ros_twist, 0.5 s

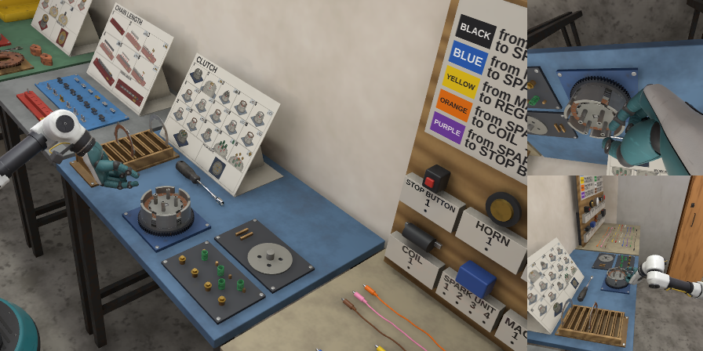R 456 -493 993, 65 -74 -16, -6 16 -98, 3, tips 15 34 124, 16 60 126, 6 44 71, -10 40 63, -22 39 58. Base. Camera -190 -1542 1852, 61 56 -57, 71 -70 7

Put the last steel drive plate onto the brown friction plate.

twist: {linear: {x: 0.189, y: 0.123, z: 0.076}, angular: {x: 0.71, y: -0.11, z: -0.65}}
gripper: {position: 0.003}
thumb: {thumb_x: 0.000, thumb_y: 0.000, thumb_z: 0.000}
index: {index_x: 0.000, index_y: 0.000, index_z: 0.000}
middle: {middle_x: 0.001, middle_y: -0.004, middle_z: 0.006}
ring: {ring_x: 0.000, ring_y: -0.001, ring_z: 0.001}
little: {little_x: 0.001, little_y: -0.002, little_z: 0.003}
cmd_vel: {linear: {x: 0.000, y: 0.000}, angular: {z: 0.000}}
